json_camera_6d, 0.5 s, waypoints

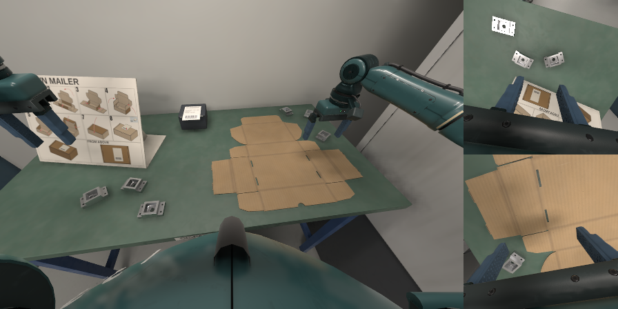R 315 -69 538, -1 69 72, -99 8 -10, 110. L -379 -32 323, 0 70 72, -99 10 -9, 54. Base. Head 0 46. Camera 445, 0 -70 -72
{"right": {"position": [0.315, -0.069, 0.538], "rotation": [0.129, 0.717, -0.685, -0.992, 0.085, -0.098], "gripper": 0.110}, "left": {"position": [-0.379, -0.032, 0.323], "rotation": [0.134, 0.712, -0.689, -0.991, 0.095, -0.094], "gripper": 0.054}, "base": [0.000, 0.000, 0.000], "head": [0.001, 0.798]}

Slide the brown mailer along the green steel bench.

{"right": {"position": [0.315, -0.069, 0.538], "rotation": [0.130, 0.717, -0.685, -0.991, 0.085, -0.099], "gripper": 0.110}, "left": {"position": [-0.385, -0.020, 0.329], "rotation": [0.236, 0.695, -0.679, -0.964, 0.255, -0.075], "gripper": 0.054}, "base": [0.000, 0.000, 0.000], "head": [0.001, 0.798]}
